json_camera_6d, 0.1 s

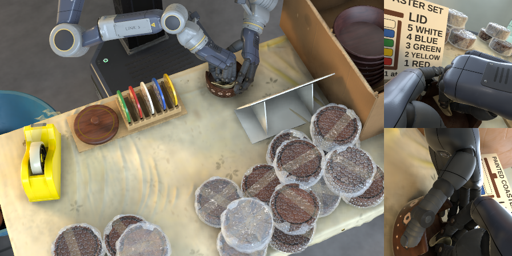R 92 -123 1670, 12 83 54, 97 2 -25, 0, tips 19 37 124, 23 49 125, 5 43 124, -10 43 55, -22 42 51. L 91 -159 1677, -72 61 32, -43 -76 49, 96, tips 18 3 125, 30 -126 113, 3 -117 122, -12 -114 118, -27 -99 105. Camera 1408, -2 -51 -86
{"right": {"position": [0.092, -0.123, 1.670], "rotation": [0.224, -0.550, 0.804, 0.967, 0.023, -0.253], "gripper": 0.000, "thumb": [0.019, 0.037, 0.124], "index": [0.023, 0.049, 0.125], "middle": [0.005, 0.043, 0.124], "ring": [-0.010, 0.043, 0.055], "little": [-0.022, 0.042, 0.051]}, "left": {"position": [0.091, -0.159, 1.677], "rotation": [-0.543, -0.218, -0.811, -0.425, -0.761, 0.490], "gripper": 0.096, "thumb": [0.018, 0.003, 0.125], "index": [0.030, -0.126, 0.113], "middle": [0.003, -0.117, 0.122], "ring": [-0.012, -0.114, 0.118], "little": [-0.027, -0.099, 0.105]}}

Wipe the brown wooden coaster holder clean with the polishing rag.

{"right": {"position": [0.098, -0.121, 1.669], "rotation": [0.036, -0.590, 0.806, 0.971, -0.169, -0.167], "gripper": 0.000, "thumb": [0.018, 0.060, 0.114], "index": [0.019, 0.036, 0.119], "middle": [0.004, 0.035, 0.119], "ring": [-0.010, 0.044, 0.055], "little": [-0.022, 0.042, 0.050]}, "left": {"position": [0.087, -0.157, 1.682], "rotation": [-0.534, -0.207, -0.820, -0.416, -0.780, 0.468], "gripper": 0.095, "thumb": [0.014, -0.029, 0.126], "index": [0.030, -0.126, 0.113], "middle": [0.004, -0.091, 0.126], "ring": [-0.012, -0.104, 0.122], "little": [-0.027, -0.097, 0.106]}}
